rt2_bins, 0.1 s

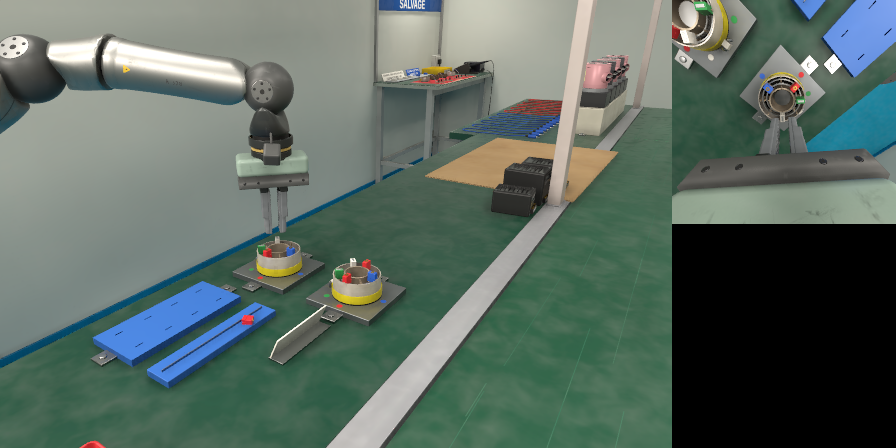R 550 -351 75, 0 2 -100, -74 67 1, 12. Base. Camera -23 -879 386, 76 53 -37, 57 -82 -1

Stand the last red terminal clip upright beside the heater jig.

0 121 124 128 135 126 141 227 128 128 128
